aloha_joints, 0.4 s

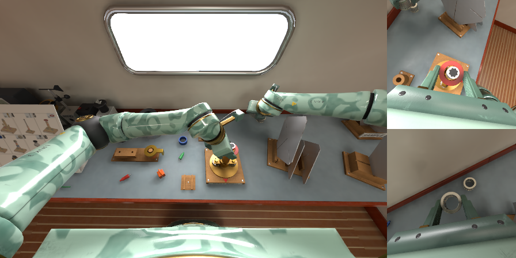R joints 96 47 -116 97 -154 65 71, 603 -308 115, 59 -16 -79, -27 -96 0, 45. L joints 71 10 -82 109 -144 80 -9, 370 -132 160, 9 -55 -83, -99 -16 0, 54. Torso joints 342. Base. Head 0 52. Camera 140 -1 571, 62 0 -79, 0 -100 0
[1.244, 0.182, -1.431, 1.894, -2.508, 1.388, -0.149, 0.49, 1.680, 0.827, -2.022, 1.687, -2.684, 1.127, 1.235, 0.41, 0.342, 0.000, 0.000, 0.000, -0.002, 0.907]

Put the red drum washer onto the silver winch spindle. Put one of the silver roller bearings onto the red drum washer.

[1.240, 0.188, -1.431, 1.901, -2.511, 1.384, -0.148, 0.40, 1.681, 0.827, -2.022, 1.687, -2.685, 1.127, 1.234, 0.32, 0.342, 0.000, 0.000, 0.000, 0.001, 0.907]
